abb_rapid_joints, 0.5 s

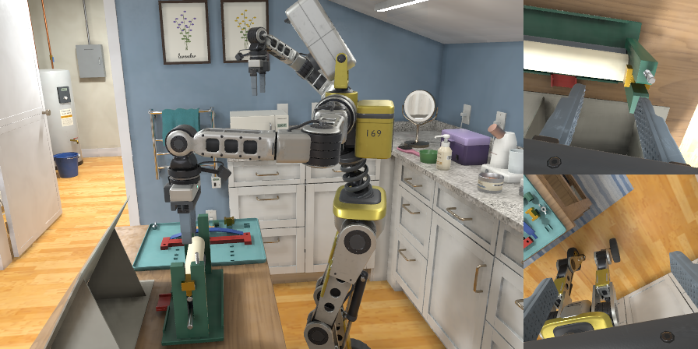R joints 125 50 -87 98 -62 115 -125, 380 -238 482, 0 0 -100, 0 -100 0, 110. L joints 91 95 -87 83 -91 94 3, 320 600 250, 0 1 -100, -25 97 1, 50. Torso joints 466. Base. Camera -62 1388 635, 25 -93 -28, -97 -25 -2
T_ROB_R: MoveAbsJ [124.8,50.0,-86.8,97.8,-61.6,115.4,-125.0], vmax, fine, tool0;
T_ROB_R: g_MoveTo 110.0;
T_ROB_L: MoveAbsJ [91.2,95.2,-87.4,83.4,-90.9,93.6,2.7], vmax, fine, tool0;
T_ROB_L: g_MoveTo 49.7;
Set_torso [465.6];
Set_base [0.0,0.0,0.0];

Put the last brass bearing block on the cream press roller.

T_ROB_L: MoveAbsJ [90.0,92.0,-83.2,103.5,-88.4,96.7,8.5], vmax, fine, tool0;
T_ROB_L: g_MoveTo 53.5;
Set_base [-0.1,0.0,0.0];
